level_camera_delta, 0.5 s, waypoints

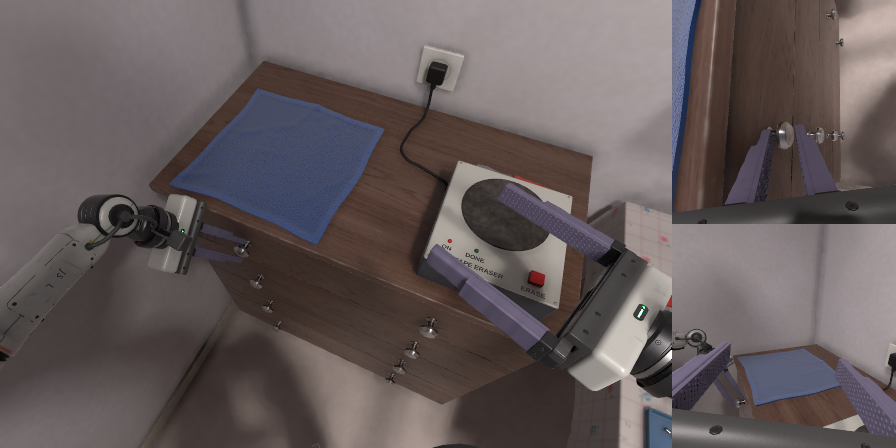R 158 334 211, -67 7 74, 74 12 66, 128. L -199 657 355, 49 84 24, -22 39 -90, 27. Camera 718, 1 84 54, 100 -1 0

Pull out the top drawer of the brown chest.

R500500500 L503504500500500499473
